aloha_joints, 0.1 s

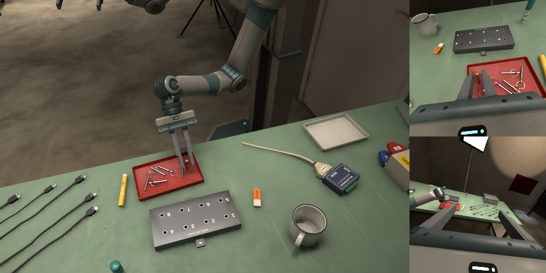R joints 42 24 -11 94 -86 76 -50, 696 -108 398, 25 94 -22, 96 -23 13, 128. L joints 13 -8 19 106 128 93 56, 503 481 51, 2 69 -72, 100 -3 0, 23. Torso joints 836. Camera 637 1089 786, -22 -67 -71, -93 36 -5
[0.230, -0.148, 0.330, 1.848, 2.228, 1.614, 0.969, 0.18, 0.735, 0.422, -0.200, 1.649, -1.509, 1.326, -0.876, 1.00, 0.836]

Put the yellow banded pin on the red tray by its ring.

[0.272, -0.111, 0.427, 1.831, 2.363, 1.649, 0.894, 0.11, 0.736, 0.421, -0.201, 1.646, -1.509, 1.326, -0.877, 1.00, 0.836]
